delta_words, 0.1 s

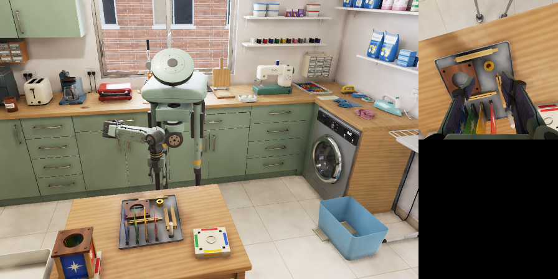R -254 883 1328, 0 100 0, 100 0 -3, 54. Base. Camera 1803, 1 43 90, 100 -2 0

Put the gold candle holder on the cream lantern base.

R down 5
